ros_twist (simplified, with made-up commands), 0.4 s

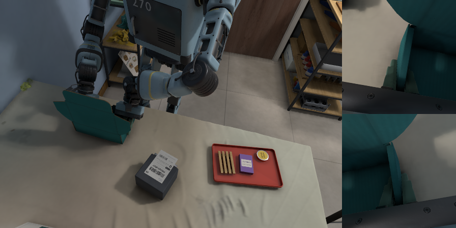R 482 -113 26, 58 14 -80, 25 -97 1, 12. L 427 89 22, 55 14 -82, 25 -97 0, 10. Base. Camera 866 504 863, -58 -28 -77, -50 86 7

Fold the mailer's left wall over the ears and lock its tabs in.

right_twist: {linear: {x: 0.000, y: 0.000, z: -0.002}, angular: {x: 0.00, y: -0.01, z: 0.00}}
right_gripper: {position: 0.012}
left_twist: {linear: {x: -0.002, y: -0.001, z: -0.003}, angular: {x: 0.00, y: 0.00, z: 0.00}}
left_gripper: {position: 0.009}
cmd_vel: {linear: {x: 0.000, y: 0.000}, angular: {z: 0.000}}
